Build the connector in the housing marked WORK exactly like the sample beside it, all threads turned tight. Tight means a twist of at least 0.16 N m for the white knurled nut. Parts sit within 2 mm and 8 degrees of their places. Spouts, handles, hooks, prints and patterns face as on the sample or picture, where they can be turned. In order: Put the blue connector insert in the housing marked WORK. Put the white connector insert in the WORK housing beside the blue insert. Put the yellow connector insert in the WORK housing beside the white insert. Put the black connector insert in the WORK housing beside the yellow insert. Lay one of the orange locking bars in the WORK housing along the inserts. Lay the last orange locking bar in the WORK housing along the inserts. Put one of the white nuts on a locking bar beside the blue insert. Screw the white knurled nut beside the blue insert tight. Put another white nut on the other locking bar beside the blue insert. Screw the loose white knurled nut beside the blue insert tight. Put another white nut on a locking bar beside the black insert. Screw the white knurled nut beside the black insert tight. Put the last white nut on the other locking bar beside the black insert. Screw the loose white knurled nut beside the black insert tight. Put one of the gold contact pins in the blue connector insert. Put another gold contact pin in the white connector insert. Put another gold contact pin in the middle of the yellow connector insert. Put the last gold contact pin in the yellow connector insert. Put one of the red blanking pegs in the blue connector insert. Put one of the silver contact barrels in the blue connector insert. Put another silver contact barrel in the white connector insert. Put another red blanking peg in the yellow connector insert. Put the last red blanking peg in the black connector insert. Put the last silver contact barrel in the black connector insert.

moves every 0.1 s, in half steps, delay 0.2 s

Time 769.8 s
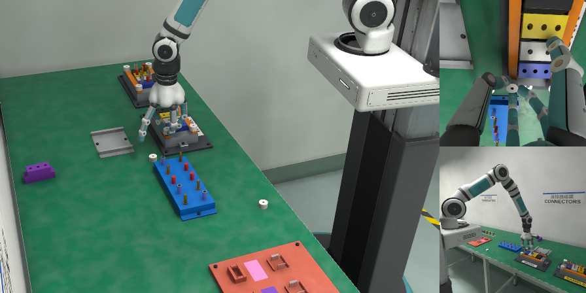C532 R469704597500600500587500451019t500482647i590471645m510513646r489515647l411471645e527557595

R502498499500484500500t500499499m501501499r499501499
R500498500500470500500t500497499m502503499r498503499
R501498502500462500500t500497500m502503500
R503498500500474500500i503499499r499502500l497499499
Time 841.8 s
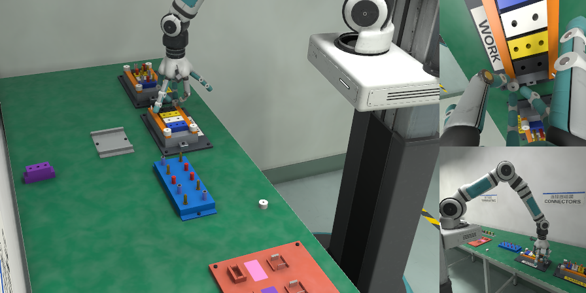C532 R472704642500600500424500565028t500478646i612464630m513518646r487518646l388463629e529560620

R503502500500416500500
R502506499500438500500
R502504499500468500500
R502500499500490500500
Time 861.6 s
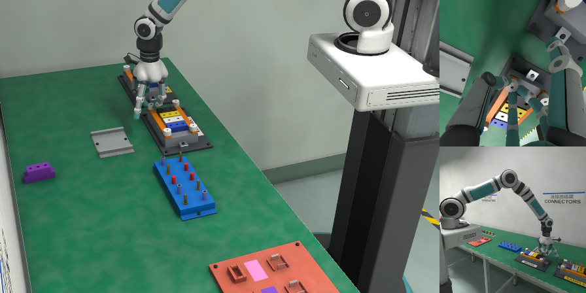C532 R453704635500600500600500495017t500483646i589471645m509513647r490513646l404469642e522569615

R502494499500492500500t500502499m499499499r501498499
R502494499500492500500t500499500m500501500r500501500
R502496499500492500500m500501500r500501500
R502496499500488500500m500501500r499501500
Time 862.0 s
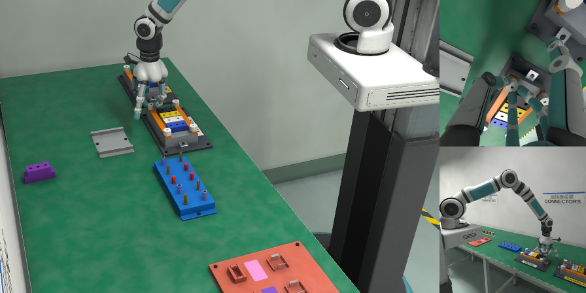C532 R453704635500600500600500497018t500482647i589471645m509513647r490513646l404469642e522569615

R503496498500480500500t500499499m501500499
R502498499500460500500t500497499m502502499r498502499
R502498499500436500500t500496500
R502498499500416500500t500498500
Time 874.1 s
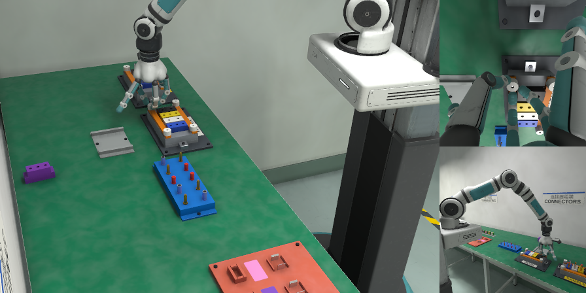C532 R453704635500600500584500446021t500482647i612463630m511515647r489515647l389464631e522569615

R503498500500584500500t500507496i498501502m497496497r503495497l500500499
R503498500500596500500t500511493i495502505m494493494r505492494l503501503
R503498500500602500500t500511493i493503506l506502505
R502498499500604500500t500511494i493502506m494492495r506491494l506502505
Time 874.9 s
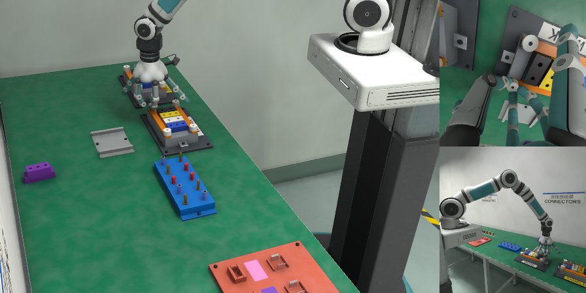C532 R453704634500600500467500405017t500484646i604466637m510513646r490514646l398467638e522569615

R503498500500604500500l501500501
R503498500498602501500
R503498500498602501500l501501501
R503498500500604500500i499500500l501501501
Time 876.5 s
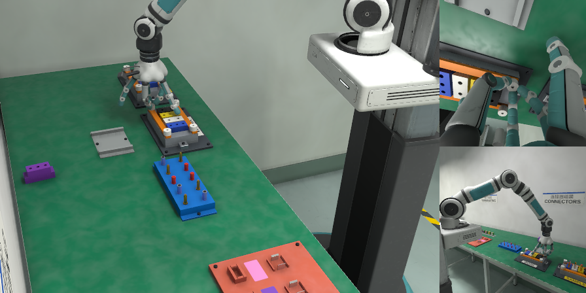C532 R453704635500600500534500594017t500484646i590471645m510513646r491514647l404468642e522569615

R502498499500604500500
R503498498500604500500
R502498499500592500500
R503498500500574500500
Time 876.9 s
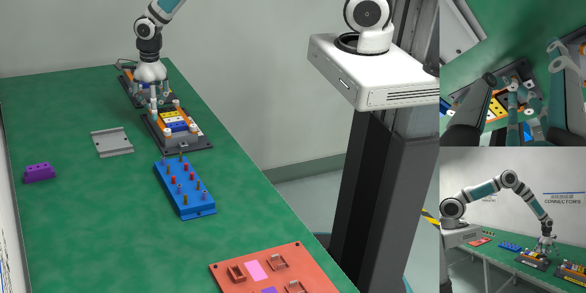C532 R453704634500600500591500541017t500484646i589471645m510513646r490513647l404468642e522569615

R503496500500548500500
R502496499500520500500
R502498499
hold
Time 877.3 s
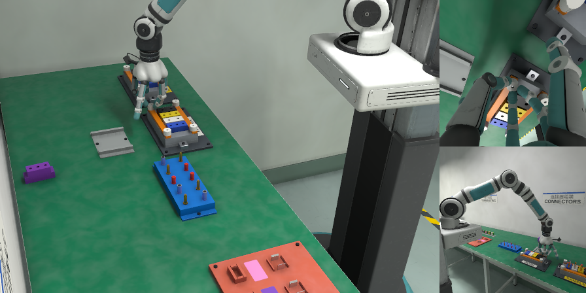C532 R453704635500600500600500495017t500484646i589471645m510513646r490513647l403468642e522569615

Rt500510495m495493496r504491495l496499498
R503496500500498500500t500505498m497497498r502496498l499500499
R503496500500494500500t500499500m500500499r500501500l501500500
R502496499501492502500m500501500l502501501
R502496499501492502500m501501500r500501500l503501502
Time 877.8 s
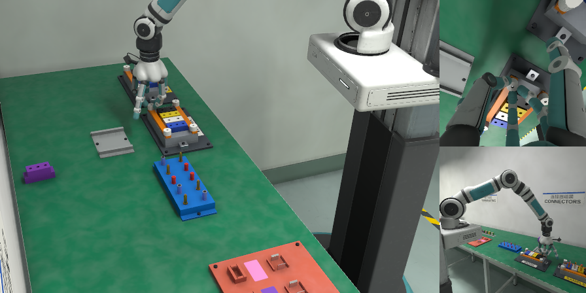C532 R453704635500600500600500496018t500483647i589471645m510513646r490513647l402468641e522569615

R502496499500490500500t500500499r500501500
R503498500500488500500t500499500i502499499m501501500r499501500l501500501
R503498500500470500500t500496500m502503500r497503500
R503498500500446500500l499500499
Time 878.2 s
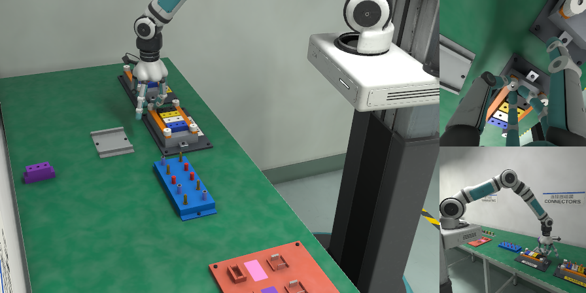C532 R453704634500600500600500503020t500482646i589471645m511515647r490515647l405469643e522569615

R502498499500426500500i503499498l496499497
R502498499500410500500r499502500
R502498499500400500500i507498496l494498497
R503498500500398500500i512496493l491497493
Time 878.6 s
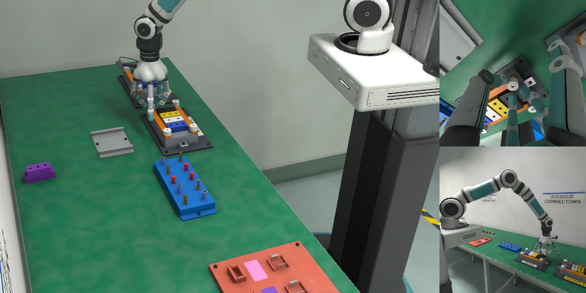C532 R453704634500600500588500547027t500478647i592470644m512517647r487517647l403469642e523569615

R503498500500400500500i513496492l490497492
R503498500500400500500i512496491l492497493
R502498499500400500500l492497493
R502498499500398500500
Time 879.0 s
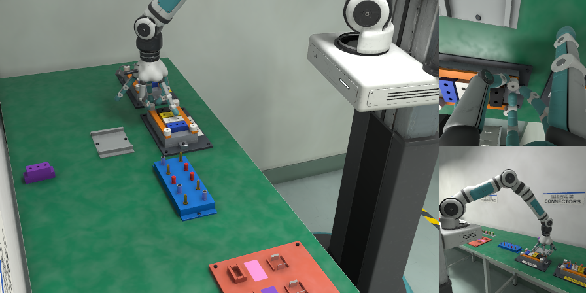C532 R453704634500600500531500595028t500478647i605466637m513518647r487518647l396466637e522569615

R500498500500398500500i504499497l493498494
R501498502500400500500l496499496
R503498500500400500500l496499496
R503498500500398500500i504499496l497499497
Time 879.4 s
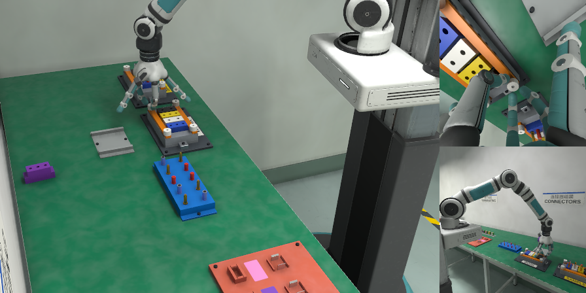C532 R453704634500600500456500590028t500478647i608465633m513518647r487518647l390464632e522569615

R504498499500398500500
R502498499500400500500i502499498
R502498499500400500500
R502498499500400500500
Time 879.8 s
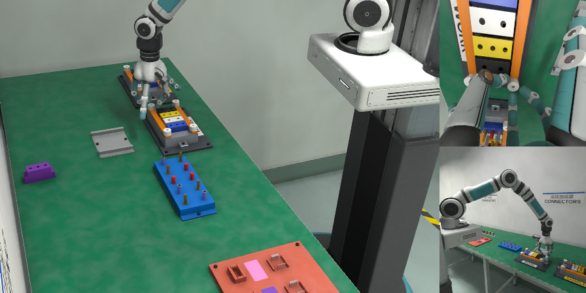C532 R453704634500600500406500533028t500478647i612464630m513518647r487518647l389464631e523569615

R503498500500400500500
R501498502500402500500
R502500499500416500500
R502500499500436500500
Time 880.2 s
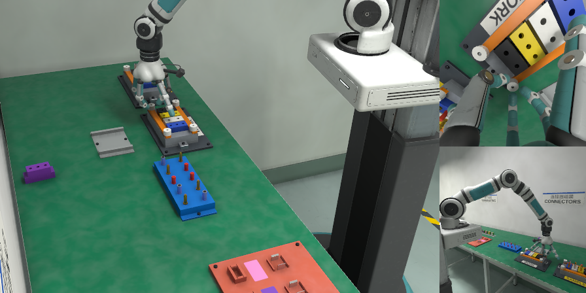C532 R453704634500600500409500459028t500478647i613463629m513518647r487518647l389464631e522569615

R502500499500464500500
R503498500
Rm501500500
hold
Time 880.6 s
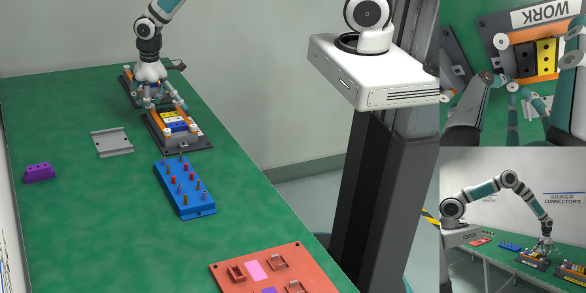C532 R453704634500600500432500427028t500478647i613463629m513518647r487518647l389464631e522569615

Rt500502500m499498500r501498500
R502498499501502502500t500505500m497496500r503496500
R502498499501506502500r503496500
R502498499500514500500t500505500m497496500r504495500
R501498502500522500500r501499499
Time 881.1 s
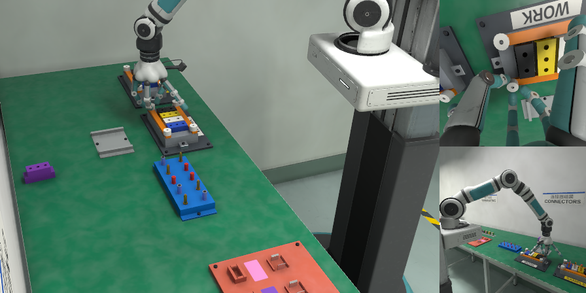C532 R453704634500600500431500427025t500480647i613463629m512516647r488517647l389464631e522569615

R503498500500542500500t500505497i498500501m497497498r503495497l499500499
R503498500500564500500t500510494i495502504m494493495r505491494l502501502
R502498499500582500500t500512493i494502505m492491493r506489493l506502505
R502498499500596500500t500513492i494502505m491490492r507488492l507502506
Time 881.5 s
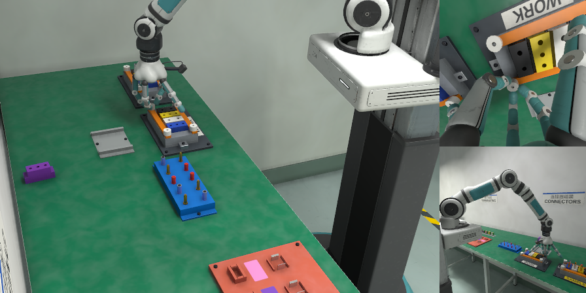C532 R453704634500600500419500442019t500483647i612463630m511514647r490515647l389464631e522569615

R503498500498602501500t500513492i494502505m491490492r508488492l507502506
R503498500498604501500i494502505l506502505
R503498500500604500500t500509495i494502504m493493495r506490494l504501503
R503498500500604500500t500504498i494502504m495497497r503493497l501500500
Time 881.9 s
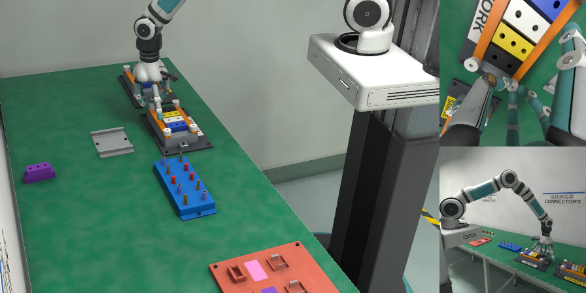C532 R453704634500600500400500508016t500485645i605466635m510512646r490514646l396466637e522569615

R503498500500604500500t500501499m496499498r502496498l497499498
R503498500500602500500i500499500l495499496
R503498500500602500500i503499498l493498495
R503498500500604500500i504499497r502496498l494498495
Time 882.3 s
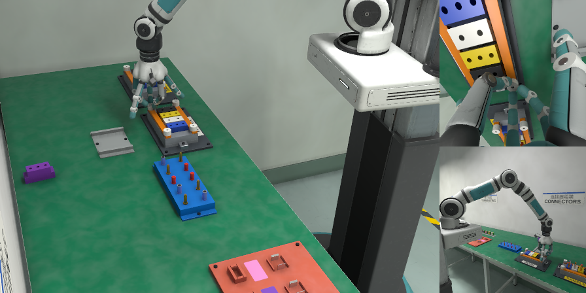C532 R453704634500600500436500577017t500484646i599468640m511513646r490514646l400467640e522569615

R504498499500604500500t500504499
R504498499500604500500i503499498r501496498
R504498499500604500500
R504498499500604500500
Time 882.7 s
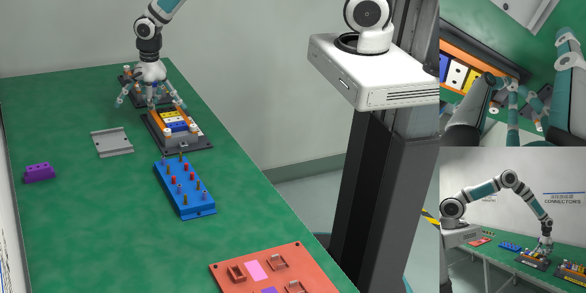C532 R453704634500600500509500600018t500483646i602467638m511513646r490514646l396466637e522569615

R504498499500602500500
R504498499500602500500
R502500499500598500500
R502500499500582500500
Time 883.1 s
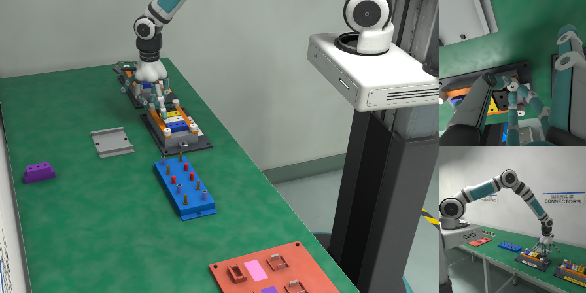C532 R453704635500600500577500564017t500483646i604466636m510513646r491514646l396466637e522569615

R503500500500558500500
R503500500500530500500
hold
Rt500505497m496500499r499497499l496499497
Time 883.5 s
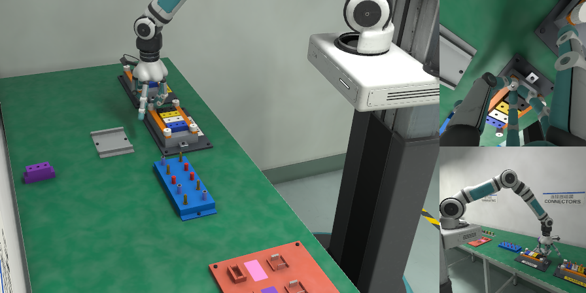C532 R453704634500600500600500509017t500483646i604466636m510512645r491514646l396466637e522569615

hold
R503498500t500503498m497500499l498499498
R503496500500496500500t500501500m499500500r500499500l501500501
R503494500500492500500t500499500m501500500r500501500
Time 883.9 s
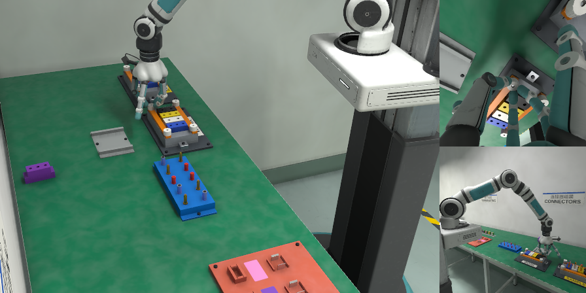C532 R453704634500600500600500505017t500484646i604466636m510512645r491514646l394466636e522569615

R503496500500492500500t500499500m501501500r500501500l502501502
R503500500500492500500t500499500r499502500
R500500500501488502500t500499500m501502500
R500498500501480502500t500497500m502503500r498503500
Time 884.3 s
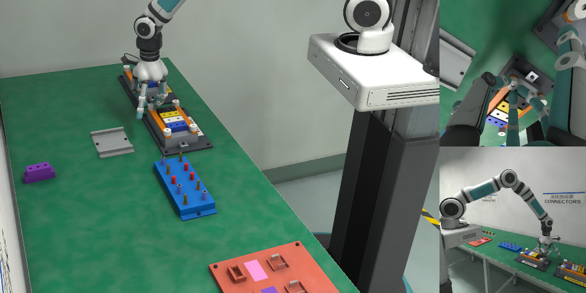C532 R453704634500600500600500509018t500482646i604466636m511513645r491514646l395466636e523569615

R502498499500460500500t500496500m501502500
R503498500500440500500i503499498m501502500r498502500l497499497
R503498500500422500500i506498495m501502501r498501501l494498495
R502498499500410500500i507498495r498501501l496498496
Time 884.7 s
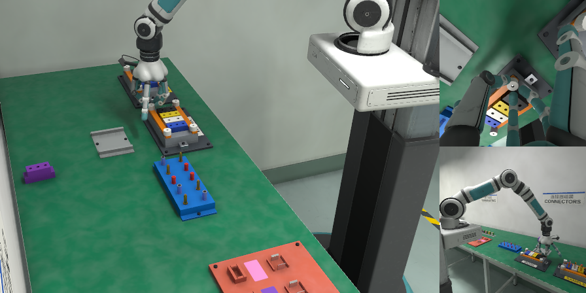C532 R453704634500600500596500527024t500479646i604466636m512515645r490516645l396466637e523569615

R502498499500406500500i505498495m500502501
R502498499500404500500i504499497l495498495
R503498500500404500500l494499495
R501498502500404500500l495499496
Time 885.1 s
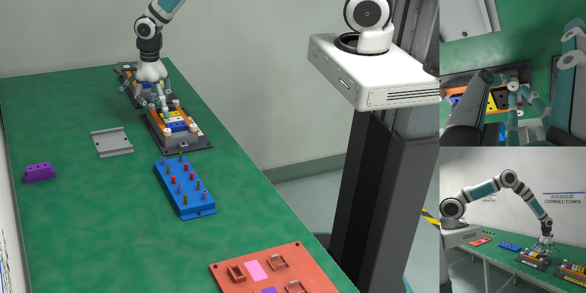C532 R453704634500600500560500580027t500478646i610464631m513517646r488518646l393465634e522569615

R501498502500404500500
R502500499500410500500
R502504499500428500500
R502506499500448500500
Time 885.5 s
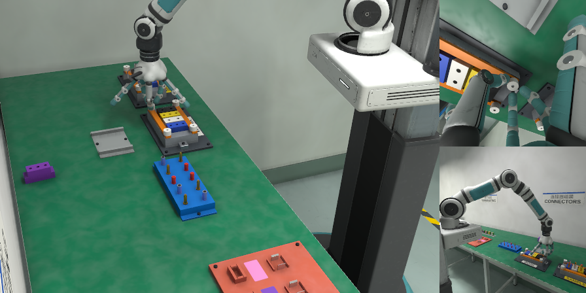C532 R453704635500600500491500600028t500478646i613463629m513517646r487518646l387463629e522569615

R503502500500474500500
hold
hold
R502498499500504500500
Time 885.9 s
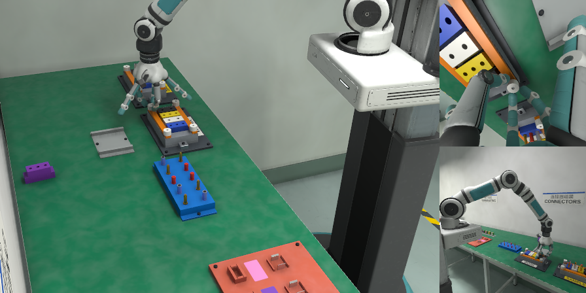C532 R453705634500600500452500588028t500478646i613464629m513517646r487518646l387463629e522570615

R502498499500508500500t500504500m498497500r502497500
R502498499500514500500t500505500r502496500
R503498500500522500500m497496500r503496500
R503498500500542500500t500505500m497496500r503496500
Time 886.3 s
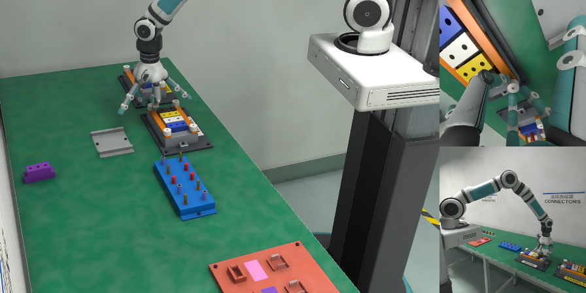C532 R453705634500600500455500589027t500478646i613464629m512517646r488517646l387463629e522570615

R503498500500564500500t500505500m500500499r503496500
R502498499500584500500t500511494i499500501m493492494r505491495l502500501
R502498499500596500500t500521485i496501504m486484487r510483487l504501504
R500498500501602502500t500524482i494502505m484482485r510480484l506502505
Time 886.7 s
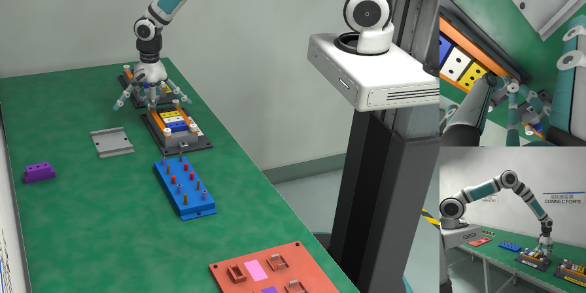C532 R453705634500600500485500599019t500483647i613464629m512514647r491515647l387463629e522570615

R500496500501602502500t500517488i493502506m486488490r506485490l506502505
R501496502500602503500t500521485i494502505m483486487r507482488l506502505
R501496502498604501500t500525482i494502505m479485484r507478485l506502505
R501494502500596500500t501528479i494502505m477483482r507475483l506502504
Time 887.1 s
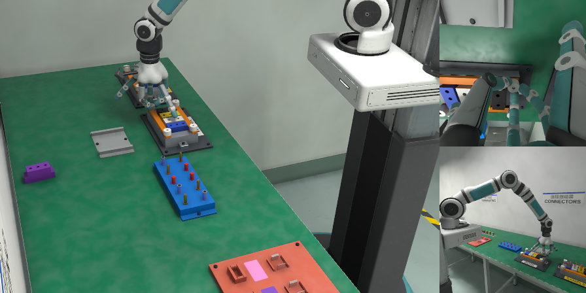C532 R453705634500600500556500583017t500485645i607465634m514511646r495515645l393465634e522570615

R501494502500580500500t501527479l506502504
R502494503500556500500t501527479m475484482r504474484l506502504
R502494503500526500500t501527479m474485482l507502504
Rt501527480m473486482r501473484
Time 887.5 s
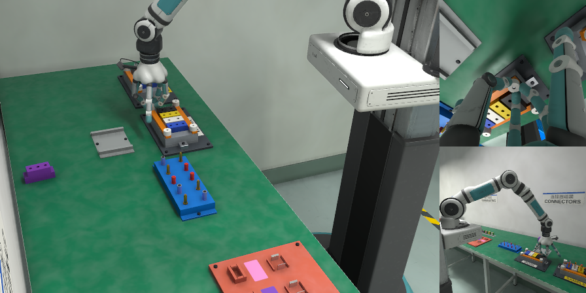C532 R453706634500600500596500527017t500485645i601467639m516510645r498515644l400467639e522570615

Rt502527480
Rt502527480r500472484l504501502
R504494505501494502500t501516490m484491491r504486492l502501501
R504494505501478502500t500502499m498499499r500498499l499500500
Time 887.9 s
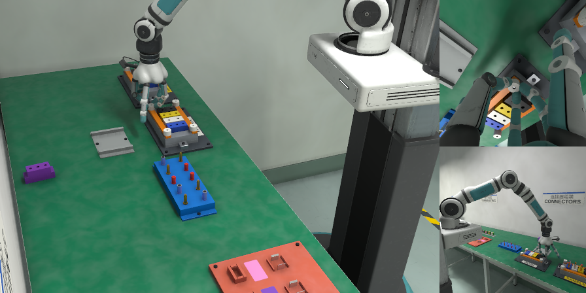C532 R453706634500600499599500517016t500485645i600467640m516509645r498515644l406469643e522570615

R501494504502464499500t500499500m500501500r500501500l498499499
R501494504502460499500m500501500r499501500
R501494504500462500500t500500499
R501494502500470500500t500500499m501500499r500500499
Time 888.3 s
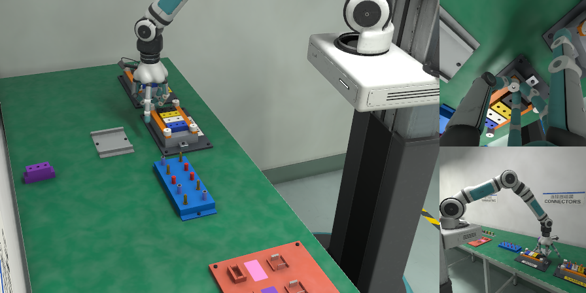C532 R453705634500600500595500532020t500483646i600467640m517510646r497517645l406469643e522569615

R501492502500480500500t500500499m501501500r499501499
R503490500500490500500t500500499
R504484499m501501500
R503478498t500498500i506498496m499503500r496501501l491498495
